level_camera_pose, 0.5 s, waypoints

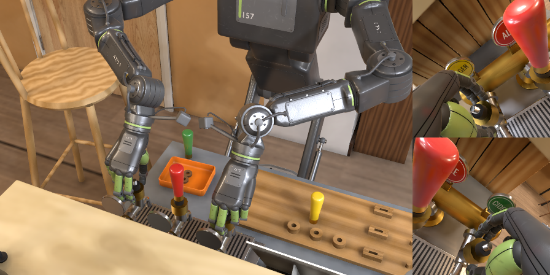R -175 834 803, 0 100 0, -43 0 -90, 40, tips 15 19 124, 24 74 126, 6 74 126, -10 41 63, -21 40 57. L 26 833 712, -1 100 1, 43 0 90, 41, tips 15 -19 125, 24 -75 126, 6 -74 126, -10 -41 64, -22 -40 58. Base. Camera 985, -1 65 76, 100 2 0
R456708451500600500457500410040t500500500i500500500m500500500r500500500l500500500 L506708428499600501543500590041t500500500i500500500m500500500r500500500l500500500 B500500500

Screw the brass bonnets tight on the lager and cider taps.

R456708451500600500530500405041m500499500r500500502l500500501 L506708428500600500469500595040r500501502l501501502
